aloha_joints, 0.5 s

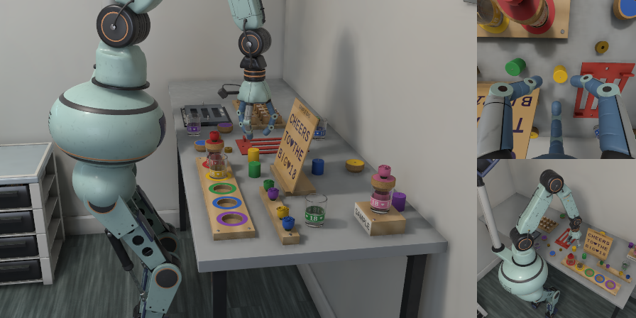R joints 24 28 129 8 17 -92, 327 -155 97, 0 -1 -100, 49 87 -1, 52, tips 0 -34 146, 29 17 147, -29 17 147. Torso joints 290. Base. Camera 41 -1601 594, 15 92 -37, 99 -16 1
[0.414, 0.480, 2.247, 0.139, 0.297, -1.602, 0.36, 0.000, -0.034, 0.146, 0.029, 0.017, 0.147, -0.029, 0.017, 0.147, 0.290, 0.000, 0.000, 0.000]

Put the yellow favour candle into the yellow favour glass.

[0.395, 0.544, 2.250, 0.217, 0.234, -1.655, 0.36, 0.000, -0.034, 0.146, 0.029, 0.017, 0.146, -0.030, 0.017, 0.147, 0.290, 0.000, 0.000, 0.000]
